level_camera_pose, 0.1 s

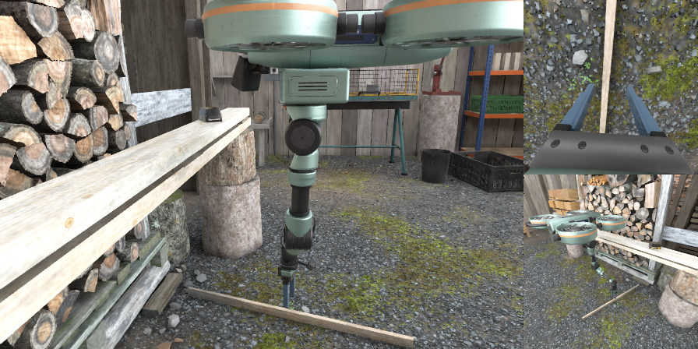R 92 827 1280, 0 100 0, -39 0 -92, 60. Camera 919, 0 25 97, 100 2 0
R523707570500600500461500408060

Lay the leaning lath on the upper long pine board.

R523712572500600500461499408052
